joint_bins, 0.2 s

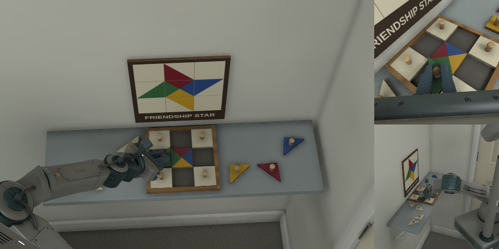R joints -93 58 -60 123 -15 -5 -96, 522 268 48, 76 -12 -64, -16 -99 0, 14. Torso joints 490. Camera -99 -293 1641, 41 31 -86, 61 -79 0

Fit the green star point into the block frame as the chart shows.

128 130 129 128 129 126 129 17 128
